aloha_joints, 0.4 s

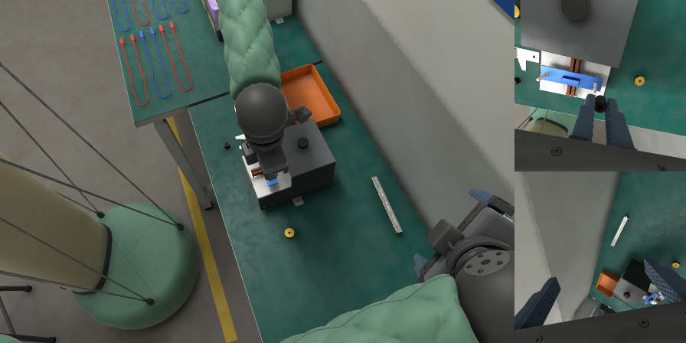R joints 38 29 -18 88 66 -91 66, 898 -268 329, 22 56 -80, -61 -56 -56, 110. L joints 72 23 -101 103 -112 77 -80, 649 -58 161, 0 0 -100, 27 -96 0, 15. Torso joints 917. Base. Camera 666 -416 836, -6 47 -88, 99 -6 -10
[1.251, 0.405, -1.757, 1.805, -1.950, 1.343, -1.391, 0.13, 0.660, 0.498, -0.310, 1.540, 1.147, -1.595, 1.152, 1.00, 0.917, 0.000, 0.000, 0.000]

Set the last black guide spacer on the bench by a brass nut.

[1.192, 0.274, -1.779, 1.678, -1.992, 1.314, -1.365, 0.00, 0.660, 0.498, -0.310, 1.540, 1.147, -1.595, 1.152, 1.00, 0.917, 0.000, 0.000, 0.000]
